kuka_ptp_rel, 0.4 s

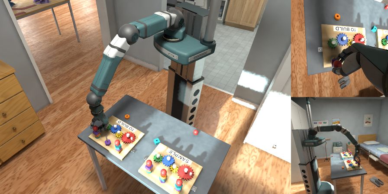R joints -10 79 62 39 -145, 668 71 103, 54 -26 -80, -72 35 -60, 26, tips 14 25 125, 21 66 126, 4 67 125. Torso joints 859. Base. Camera 852 863 1020, -42 -61 -67, -82 57 -2

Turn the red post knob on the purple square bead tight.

PTP_REL {A1 -0.39, A2 6.07, A3 -13.74, A4 7.77, A5 48.73}
GRIP(11.1)
SET_middle({middle_x -0.1, middle_y -2.1, middle_z -0.4})
